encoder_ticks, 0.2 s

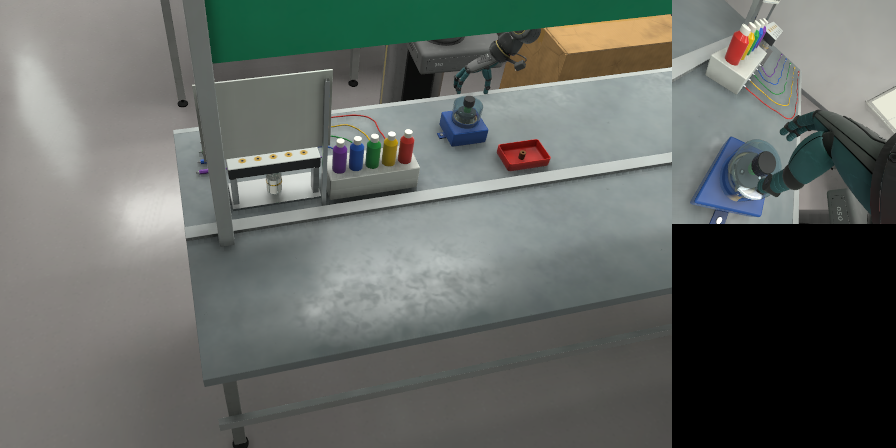R joints -27 23 -22 101 -29 72 124, 460 -47 163, 5 -2 -100, -25 -97 1, 65, tips 11 1 105, 20 78 105, 5 80 106. Torso joints 487. Base. Camera 1865 -761 1249, -66 16 -74, 19 98 3
1736,2315,1794,3192,1722,2864,3456,65,11,1,105,20,78,105,5,80,106,487,0,0,2048

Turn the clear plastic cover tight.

1662,2145,1773,3341,1529,2749,3560,70,12,-3,105,20,81,105,5,81,106,487,0,0,2048
